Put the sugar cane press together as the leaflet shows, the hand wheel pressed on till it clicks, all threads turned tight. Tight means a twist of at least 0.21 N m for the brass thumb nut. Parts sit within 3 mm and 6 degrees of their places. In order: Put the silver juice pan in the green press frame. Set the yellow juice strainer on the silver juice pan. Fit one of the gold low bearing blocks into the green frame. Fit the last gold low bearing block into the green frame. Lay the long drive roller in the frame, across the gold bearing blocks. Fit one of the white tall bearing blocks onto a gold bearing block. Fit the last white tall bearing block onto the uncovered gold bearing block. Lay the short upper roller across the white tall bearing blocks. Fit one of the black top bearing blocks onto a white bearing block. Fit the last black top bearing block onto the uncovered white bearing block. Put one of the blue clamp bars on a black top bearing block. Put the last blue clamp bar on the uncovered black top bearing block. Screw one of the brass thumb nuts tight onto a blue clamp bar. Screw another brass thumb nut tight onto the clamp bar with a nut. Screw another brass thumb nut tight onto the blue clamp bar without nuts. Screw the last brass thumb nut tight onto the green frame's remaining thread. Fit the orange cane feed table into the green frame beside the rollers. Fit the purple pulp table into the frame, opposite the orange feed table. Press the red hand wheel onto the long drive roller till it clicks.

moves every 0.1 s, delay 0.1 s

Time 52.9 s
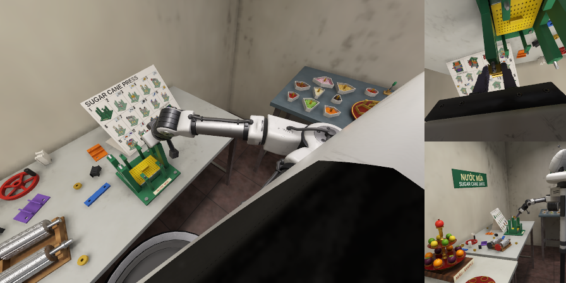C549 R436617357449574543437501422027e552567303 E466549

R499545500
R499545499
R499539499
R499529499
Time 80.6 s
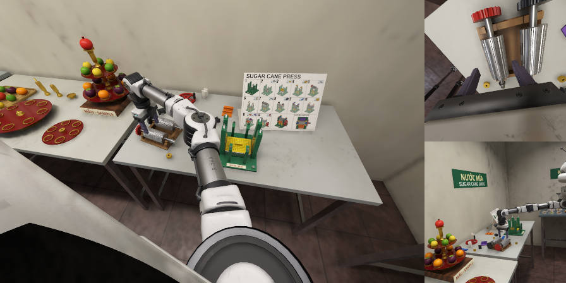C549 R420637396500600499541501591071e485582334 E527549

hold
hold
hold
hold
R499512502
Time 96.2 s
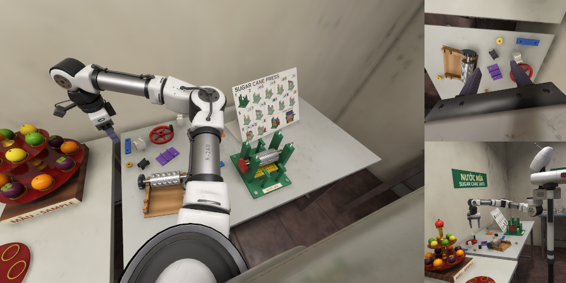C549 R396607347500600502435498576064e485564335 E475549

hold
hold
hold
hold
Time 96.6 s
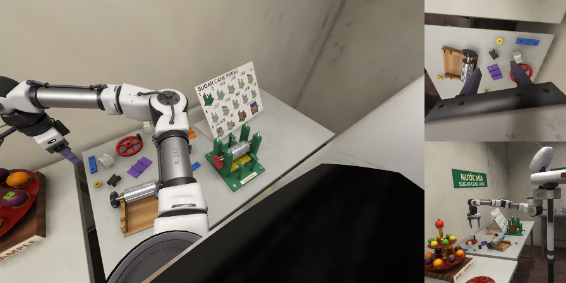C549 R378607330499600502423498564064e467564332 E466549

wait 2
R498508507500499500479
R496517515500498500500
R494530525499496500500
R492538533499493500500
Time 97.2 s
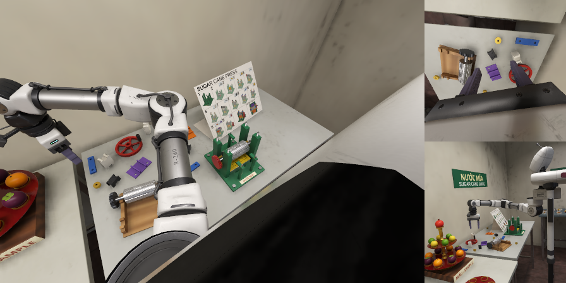C549 R377610332499600502422498563064e466566332 E466549

R490543538499492499500e489519498
R489544538500491499500e485519497
R490541537500492500500e485518497
R492537533500493501500
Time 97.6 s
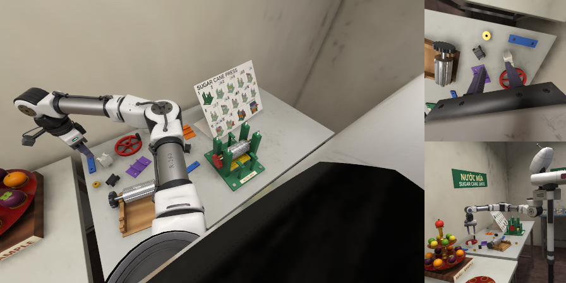C549 R373625347500600500416500554043e462573332 E466549

R494530526500496500500
R495519517500497500500
R497509508
hold
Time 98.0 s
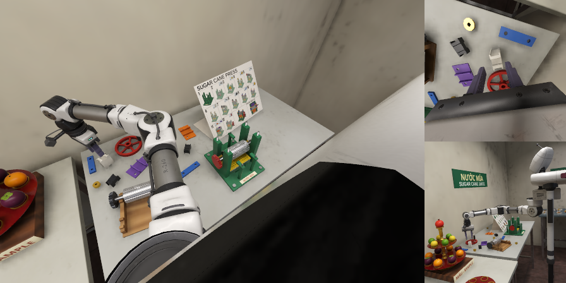C549 R370638358501600499412501548043e456579330 E466549

hold
hold
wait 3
R500510499
R500520499
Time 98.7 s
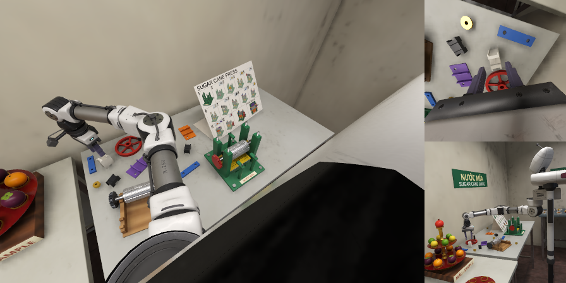C549 R370639358500600500412500548043e456580330 E466549

R500527499
R500526499e501510498
R500521499
R500515500
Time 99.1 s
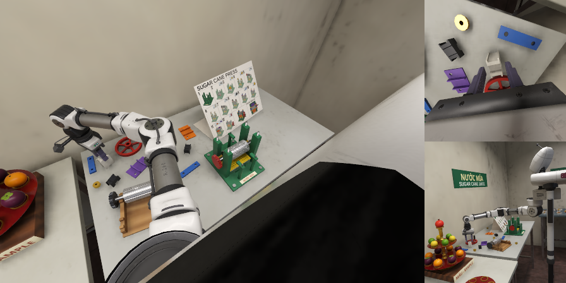C549 R370648358500600500412500548043e456585330 E466549

R500509500
hold
R500500500
R500500500500500501460
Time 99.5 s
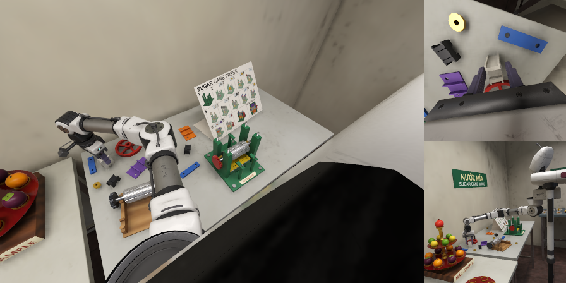C549 R370653358500600500412500548043e455587329 E466549

R500500500500500501460
R500500500500501500460
hold
R500500500500500500460
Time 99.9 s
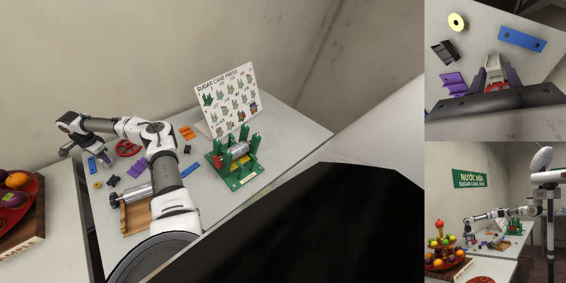C549 R370653358500600500412500548033e456587329 E466549

hold
hold
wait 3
R504488500500501500500
R511476499500503500500
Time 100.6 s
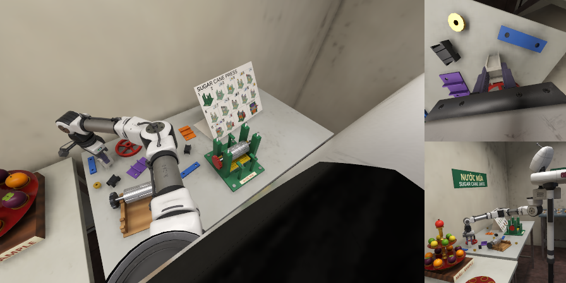C549 R370653358499600500412499548027e456587329 E466549

R529467498500508500500e533484511
R547467497500514500500e552483513
R560470497500520500500e561485512
R563472496500524500500e564488506
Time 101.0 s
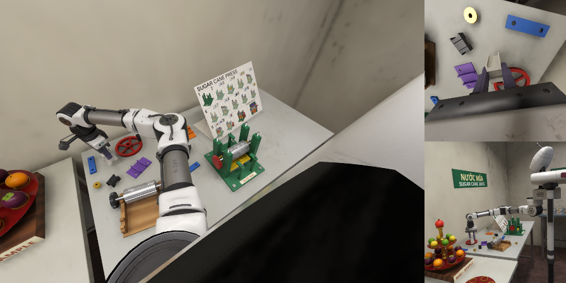C549 R381642357499600501418499557027e469582333 E466549

R564474496500527499500e563489502
R563472496500529499500e560487497
R564475495499531499500e560491493
R563471496499532500500
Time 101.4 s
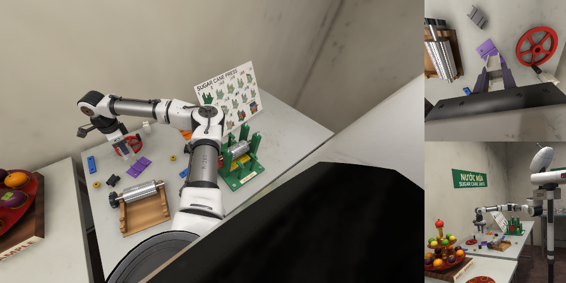C549 R406630355500600501443499582027e494576334 E466549

R564474496499533500500e559489484
R563473496500534500500e557486480
R563473496500535499500e556486476
R563473496500535499500e552486473
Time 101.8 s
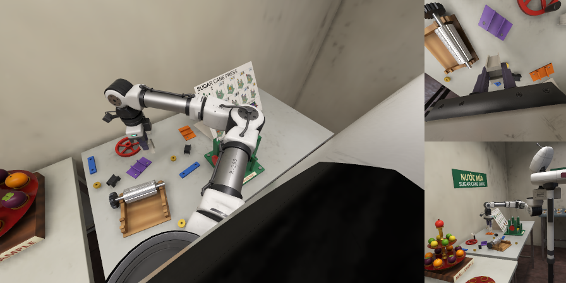C549 R432620353499600501486499599027e518572327 E466549

R564473496499535500500e550486469
R564473496499534500500e548477464
R564473496500533500500e546469458
R564473496500531500500e542473456
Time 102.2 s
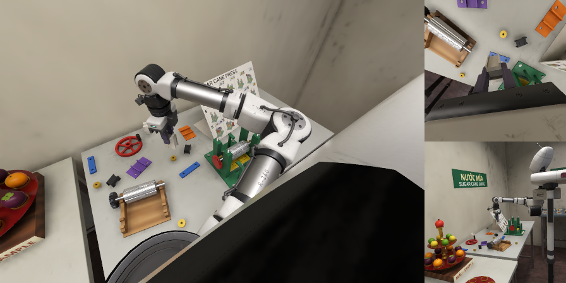C549 R457609351500600501534500594027e539566314 E466549

R564475496500529500500e538484456
R564480496499527500500e534491456
R563490496499524499500e531498457
R559499496500520499500e526494457
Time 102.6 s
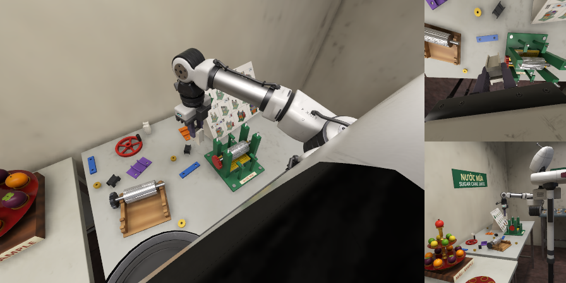C549 R483600349500600501569500573027e555558296 E466549

R545506497500514500500e518489464
R529507498500508500500e510488475
R513505499e504495489
R504502500500501499500e501500498
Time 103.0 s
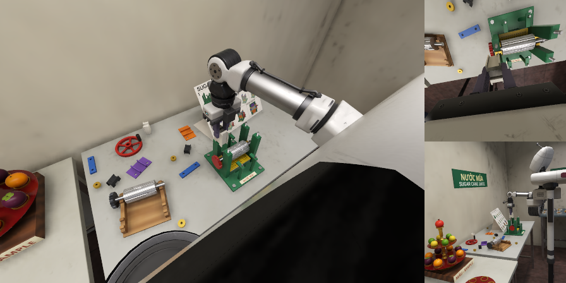C549 R502601348500600500583500556027e563555281 E466549

Re500501501
hold
hold
hold
hold
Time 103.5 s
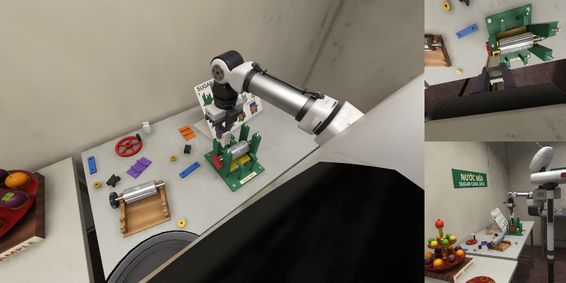C549 R503601347501600500583499555027e563555281 E466549

R501509502501500501500
R501518504
R501520503
R500516502500499500500
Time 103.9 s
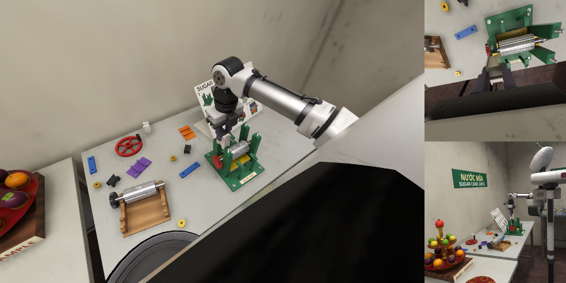C549 R504606349500600501583500555027e564557281 E466549

R500516500
R500520500e501506500
R499530500
R500539500
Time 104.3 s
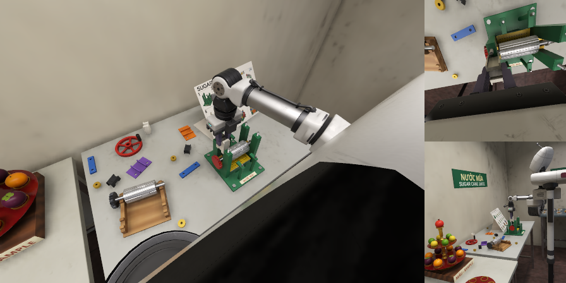C549 R504613349500600501583500556027e564561281 E466549

R499538500
R500530500
R500519500e501507500
R500512500
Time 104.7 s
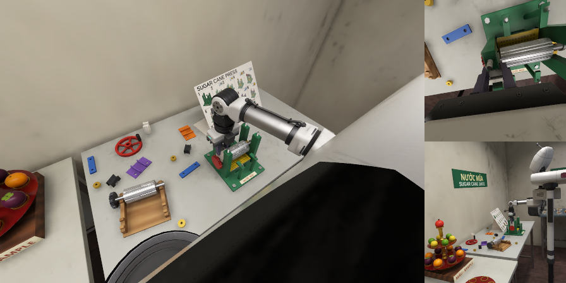C549 R504627349499600501583500556027e565568282 E466549

R500506500
hold
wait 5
R500500500
R500501500500500500510
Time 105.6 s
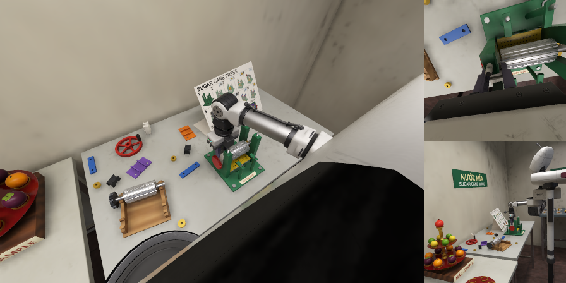C549 R504630349500600501583500556027e565569282 E466549

hold
hold
hold
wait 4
R500487500
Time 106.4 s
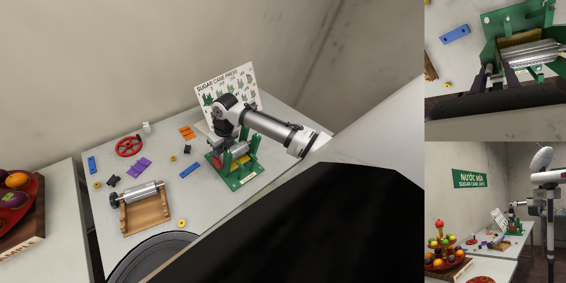C549 R504630349500600501583500556037e565570282 E466549

R500472500
R500453501e498475498
R497444502500498500507e495470501
R480452513502490500500
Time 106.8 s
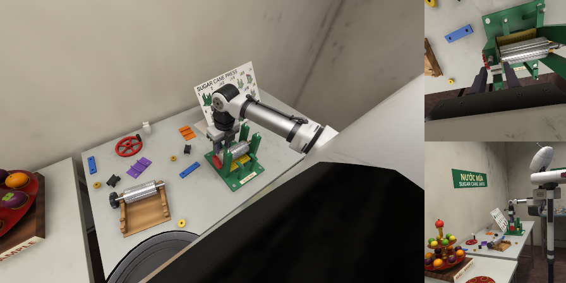C549 R504620349500600501583500556037e565565281 E466549

R462470524503480500500
R449492533504470500500e471498546
R445507535505463499500e468505547
R445516535506457499500e465511546
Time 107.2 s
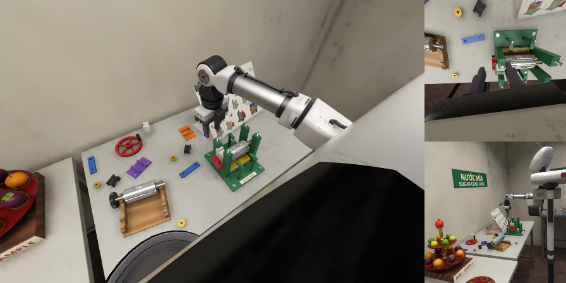C549 R491606357499600505567497575044e557558293 E466549

R445520535507453498500e464516543
R445522536508450497500e464515538
R445523536509449495500e460512536
R446522535509448494500e458512533
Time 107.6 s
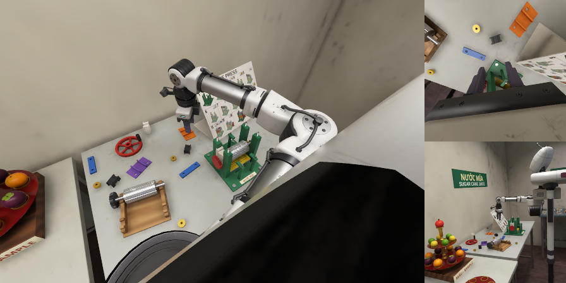C549 R469613372497599512509488599044e543563311 E466549

R446522535509447493500e458511529
R447522535510447492500e457510526
R447522535510448490500e455509523
R446522535510450489500e450511522
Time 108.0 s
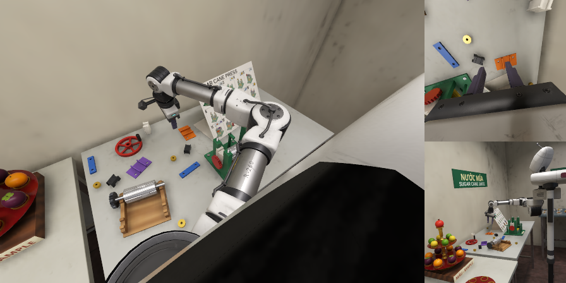C549 R447621386495598521439480577044e526567323 E466549

R445522536510452489500e449510518
R446523535510455489500e445509516
R447522535510459489500
R449520533509466490500
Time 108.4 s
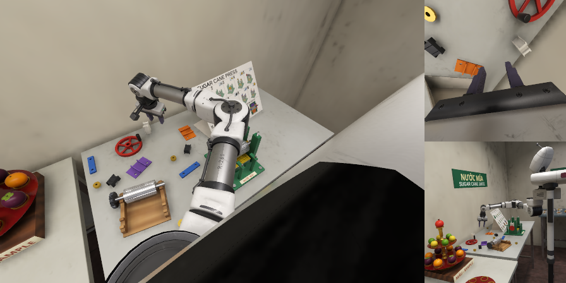C549 R425630401492595530403486519044e504571332 E466549

R455519529507473491500
R466515522505481494500
R478510515503489497500
R490505508502495499500
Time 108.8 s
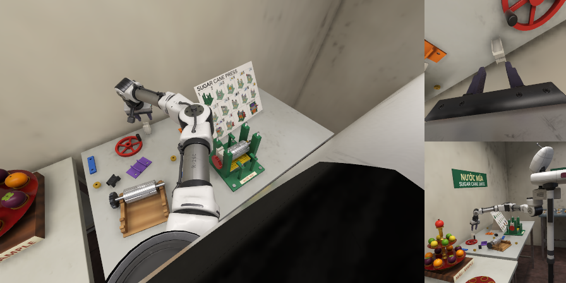C549 R407637412491593535402499479044e482576334 E466549

R497502503
hold
hold
hold
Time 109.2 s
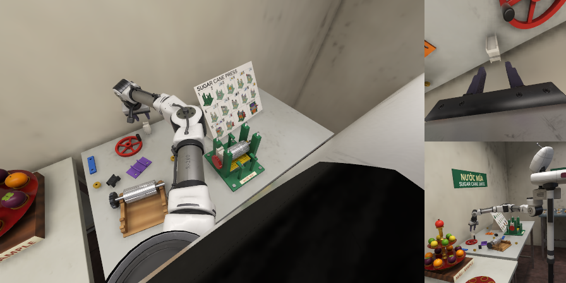C549 R404638414490593536403500475044e478578334 E466549

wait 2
R499510499
R498521497e496507501
R498528497500499499500
R499526499
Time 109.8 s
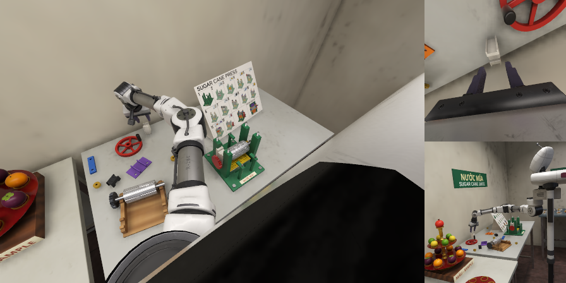C549 R404642414491593536403500475044e478579334 E466549

R500521500
R501516500
hold
R500503499
